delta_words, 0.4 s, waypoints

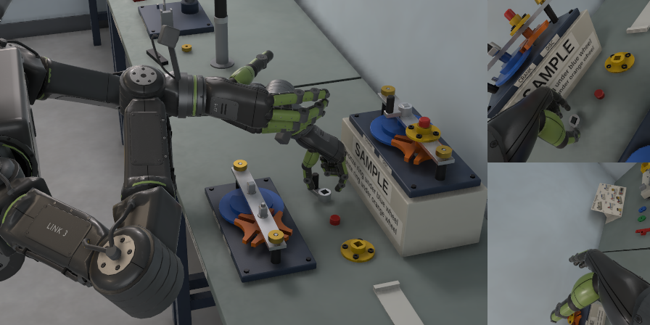R 67 545 1071, 75 -4 66, 65 21 -73, 96, tips 15 -12 123, 21 106 124, 4 106 125, -13 107 122, -28 104 102. L 163 990 1435, 0 100 0, -99 0 13, 26, tips 15 -18 125, 15 -75 125, 6 -44 74, -10 -40 66, -21 -39 60. Base. Camera 1027, -1 54 84, 100 1 0

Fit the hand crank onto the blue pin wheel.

R right 0 tipaway 0 L down 20 tipaway 0 close 1t500498500i500502500m500500499r500500500l500500500 B500500500
